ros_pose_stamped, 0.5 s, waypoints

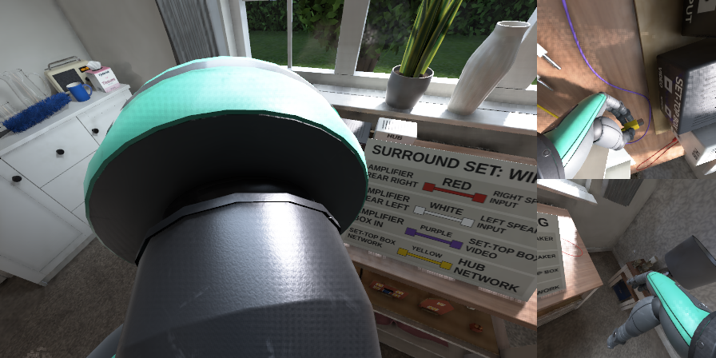R 534 -40 329, 0 0 -100, 100 0 0, 96, tips 15 -12 123, 21 106 124, 4 106 125, -13 107 122, -28 104 102. L 356 601 75, 96 -22 -18, 17 -5 98, 9, tips 16 -37 123, 23 -61 125, 6 -61 125, -10 -43 56, -22 -42 50. Base. Head 80 46. Camera 45 80 591, 7 69 -72, 98 -17 -7
right_pose: {position: {x: 0.5343, y: -0.0399, z: 0.3291}, orientation: {x: 0.707, y: 0.707, z: 0.002, w: 0.000}}
right_gripper: {position: 0.0960}
right_thumb: {thumb_x: 0.0150, thumb_y: -0.0120, thumb_z: 0.1231}
right_index: {index_x: 0.0211, index_y: 0.1057, index_z: 0.1242}
right_middle: {middle_x: 0.0040, middle_y: 0.1062, middle_z: 0.1253}
right_ring: {ring_x: -0.0125, ring_y: 0.1067, ring_z: 0.1216}
right_little: {little_x: -0.0281, little_y: 0.1044, little_z: 0.1022}
left_pose: {position: {x: 0.3561, y: 0.6015, z: 0.0752}, orientation: {x: 0.601, y: 0.477, z: 0.403, w: 0.499}}
left_gripper: {position: 0.0092}
left_thumb: {thumb_x: 0.0158, thumb_y: -0.0365, thumb_z: 0.1233}
left_index: {index_x: 0.0231, index_y: -0.0607, index_z: 0.1251}
left_middle: {middle_x: 0.0063, middle_y: -0.0607, middle_z: 0.1249}
left_ring: {ring_x: -0.0100, ring_y: -0.0431, ring_z: 0.0558}
left_little: {little_x: -0.0218, little_y: -0.0416, little_z: 0.0505}
base: {forward: 0.0000, left: 0.0000, turn_left: 0.000}
head: {pan: 1.398, tilt: 0.798}

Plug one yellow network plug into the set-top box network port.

right_pose: {position: {x: 0.5343, y: -0.0403, z: 0.3289}, orientation: {x: 0.707, y: 0.707, z: 0.000, w: 0.000}}
left_pose: {position: {x: 0.3761, y: 0.5946, z: 0.0669}, orientation: {x: 0.590, y: 0.447, z: 0.416, w: 0.528}}
left_gripper: {position: 0.0000}
left_thumb: {thumb_x: 0.0158, thumb_y: -0.0455, thumb_z: 0.1208}
left_index: {index_x: 0.0229, index_y: -0.0547, index_z: 0.1234}
left_middle: {middle_x: 0.0063, middle_y: -0.0557, middle_z: 0.1229}
left_ring: {ring_x: -0.0104, ring_y: -0.0427, ring_z: 0.0557}
left_little: {little_x: -0.0214, little_y: -0.0413, little_z: 0.0507}
base: {forward: 0.0004, left: -0.0002, turn_left: 0.000}
